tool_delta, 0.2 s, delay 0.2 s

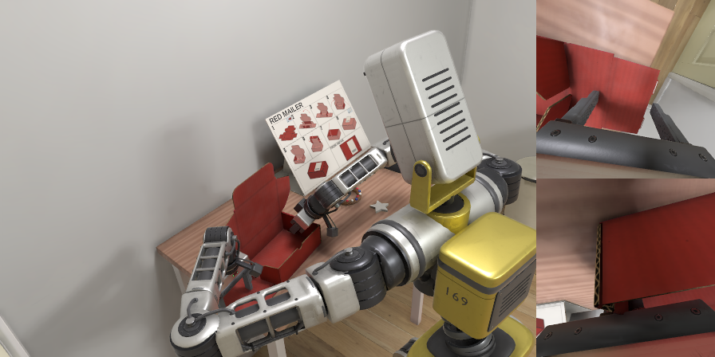R -17 817 1003, -48 80 37, -61 1 -79, 8. L -187 825 749, 3 100 4, -61 5 -79, 89. Base. Camera 843, -7 53 85, 99 12 0

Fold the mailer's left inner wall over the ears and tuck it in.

R505499510501498500492 L498494508500501500500 B500500500
